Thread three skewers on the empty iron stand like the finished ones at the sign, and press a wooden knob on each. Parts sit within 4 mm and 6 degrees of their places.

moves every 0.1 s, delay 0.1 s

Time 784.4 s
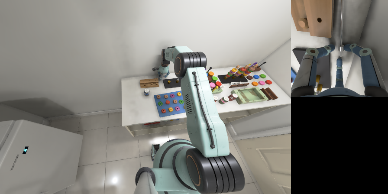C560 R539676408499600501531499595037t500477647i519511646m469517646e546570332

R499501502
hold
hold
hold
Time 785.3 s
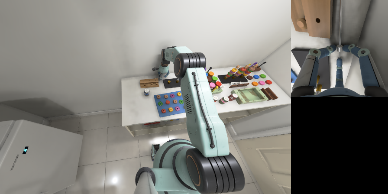C560 R539676408499600501531499595032t500482648i516509647m469517646e546571332

Rt500506499i496497500
Rt500508498
Rt500508498i497496500
Rt500509497i497494499
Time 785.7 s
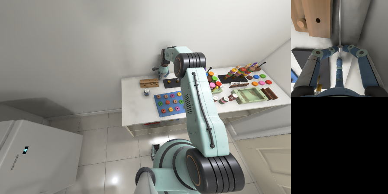C560 R539676408499600501531499595028t500488647i515510649m469517646e546571332

Rt500508496
hold
Rt500506496
hold
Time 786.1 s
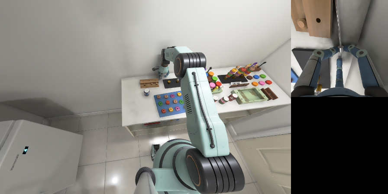C560 R539676408499600501531499595027t500490646i516511650m469517646e546570332

R500500501
R500499501
R500498500
R500496500
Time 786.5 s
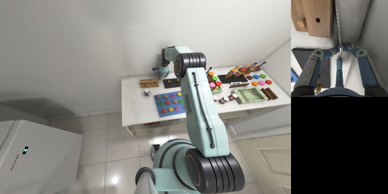C560 R539676409499600501531499595027t500490646i516511650m469517646e546570332

R500495500t500497502
R500496500t500495503
Rt500494503
R500499500
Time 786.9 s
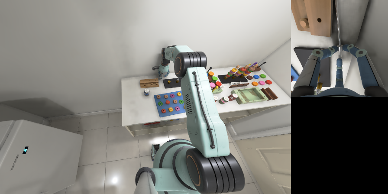C560 R539674408499600501531499595029t500485648i516508650m469517646e546569332

Rt500502499
Rt500504498
hold
Rt500503498
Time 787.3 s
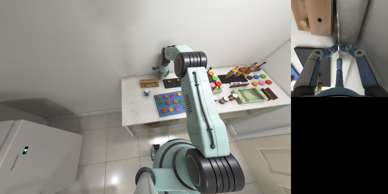C560 R539674408499600501531499595025t500486648i512505648m469517646e546569332

Rt500504498i499498500
Rt500504498i498497499
R500501500i498496499
R500502500t500502500
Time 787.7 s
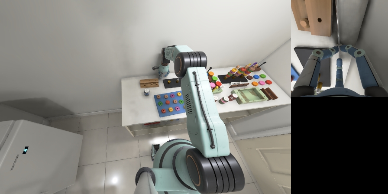C560 R539674408499600501531499595023t500489646i512504648m469517646e546569332

R500503500t500500501i497495499
R500505500
R500506500t500499501
R500506500t500499501
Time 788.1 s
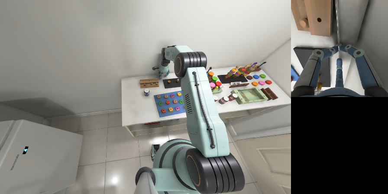C560 R539674409499600501531499595024t500488647i512504649m469517646e546569332

hold
hold
hold
R501506499
R502506499
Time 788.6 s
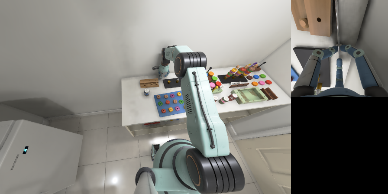C560 R539674409499600501531499595024t500488647i512504649m469517646e546570332

R504506499
R506506500
R507506500
R508505500
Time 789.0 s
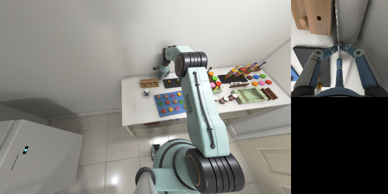C560 R540675409499600502531499595026t500486648i513503649m469517646e547570332

R508505500
R509505501
R509505501
R508505500
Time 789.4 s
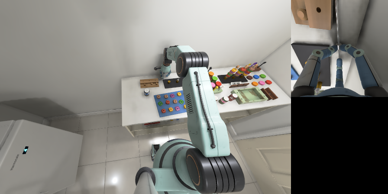C560 R543675409499600501531499595026t500485649i513503649m469517646e548570332

R507505500
R506505500
R506505500
R506505500
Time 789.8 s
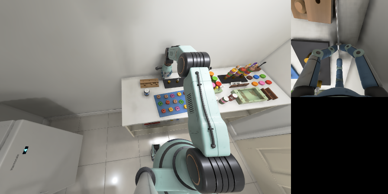C560 R546675409499600501531499595026t500485649i513503649m469517646e550570332

hold
hold
hold
R503506500
R504506500500501499500
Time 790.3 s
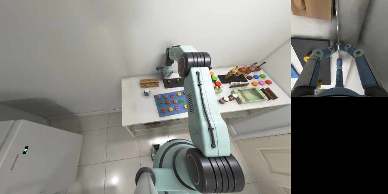C560 R547675409499600501531499595026t500485649i513503649m469517646e550570332

R505506500500502499500
R506506500499502500500
R506506500499502500500
R506506500500502499500
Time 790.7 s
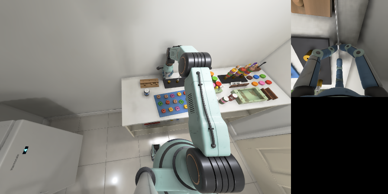C560 R548675410499600501533499594027t500485649i514502649m469517646e551570333

R506506500500502499500
R506506500500503500500
R505506500
R505506500
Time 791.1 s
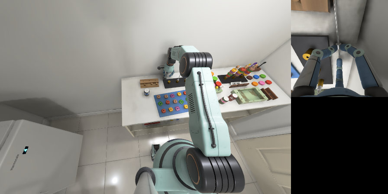C560 R550675410499600502536499593027t500485649i514502649m469517646e552570333

R503506500499501499500
R502506499
hold
hold
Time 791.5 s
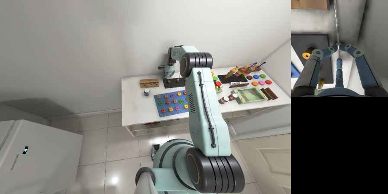C560 R551675410499600501537499593027t500485649i514503649m469517646e553570333

Rt500505497
R501504499t500507495
R501502499t500508495
R501500500t500510494
R501498500
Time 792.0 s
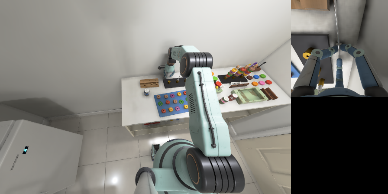C560 R551675409499600501537499593025t500488646i514503649m469517646e553570332

R501496500t500508497
R501496500
R500497500t500493505
R500498500
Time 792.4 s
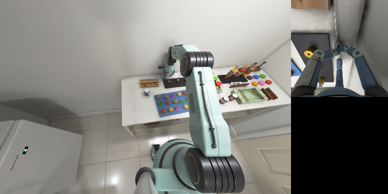C560 R551673409499600501537499593018t500496643i511501648m469517646e553569332

Rt500494503
hold
hold
R500500500
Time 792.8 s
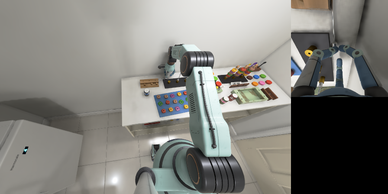C560 R551672409500600501537499593022t500489647i510500648m469517646e553569332

Rt500494499i502507500m491505501
Rm490506501
Rt500493500m490506501
Rt500495501i504504500m490506501
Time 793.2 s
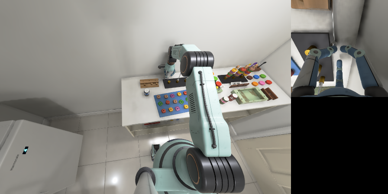C560 R551672409500600501537499593032t500484646i511505647m462522647e552569332

Rt500496501i504503500m490506500
Ri504503500m490506500
Ri504503499m490506499
Ri503502499m490506499
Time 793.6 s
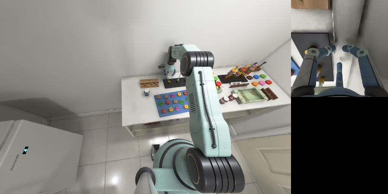C560 R551672409500600501537499593047t500479647i515509647m451528648e552569332

Rm492505499
Rm493504499
Rm495503500
hold
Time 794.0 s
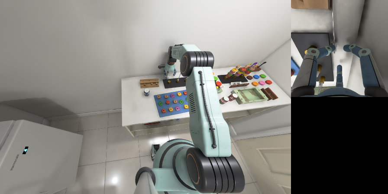C560 R551672409500600501537499593057t500479647i518510646m441534647e552569332

hold
R500498500
R498496499
R492496497500500499500
R487497494
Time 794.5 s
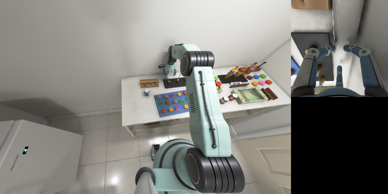C560 R551672409500600501537499593059t500479647i518510646m439536647e552568332

R484498493500500499500
R483499494500500499500
R483501493
R483501493500500499500
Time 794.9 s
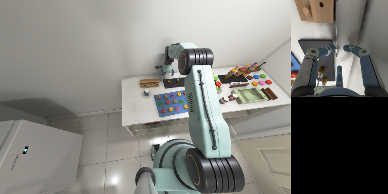C560 R545671407501600501537498593059t500479647i518510646m439536647e549565331

R484502494500501498500
R486504494
R492505496
R498504499
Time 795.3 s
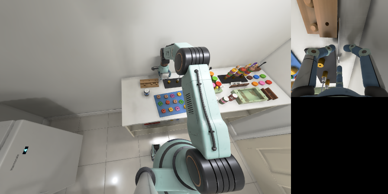C560 R538672404503600501538498592059t500479647i518510646m439536647e544563330

hold
hold
hold
hold
hold
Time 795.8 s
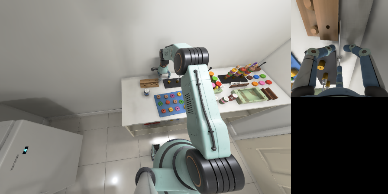C560 R537673404503600501538498592059t500479647i518510646m439536647e544563330

R498501500
R497502500499499500500
R497503500
R499504500
R500505500
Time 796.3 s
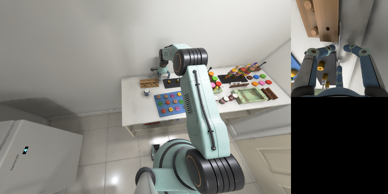C560 R536673404503600500537499593059t500479647i518510646m439536647e543565330

R500505500
R500504500
R500504500
Rm501499499
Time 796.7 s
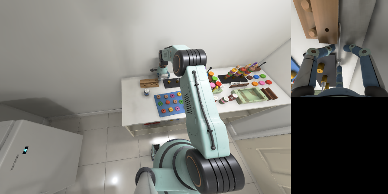C560 R536675404503600500537499593059t500479647i518510646m438536647e543566331

Rm500500499
Rm501499499
Rm501499500
Rm501499501
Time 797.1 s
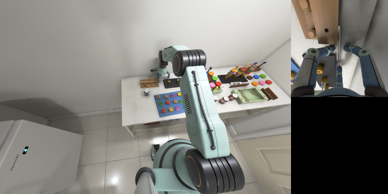C560 R536676404503600500537499593059t500479647i518510646m438536646e543566331

Rm502499502
hold
hold
Rm502499501
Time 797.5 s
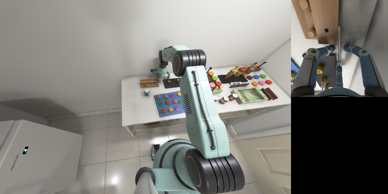C560 R536676404503600500537499593059t500479647i518510646m438536647e543566331

R500501500m503499501
Rm503499500
Rm501500500
R500501500m500500499
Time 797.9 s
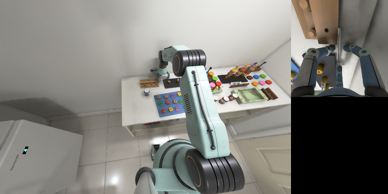C560 R537676404503600500537499593058t500479647i518510646m439535647e543566331

Rm498501499
Rm498501498
Rm497501499
Rm498500500
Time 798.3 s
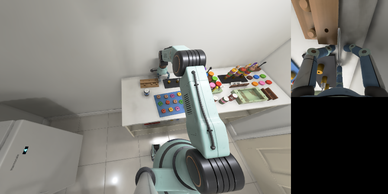C560 R537676404503600500537499593059t500479647i518510646m438536646e543566331

Rm500499501
Rm502498502
Rt500503501i498498501
Rm503498502
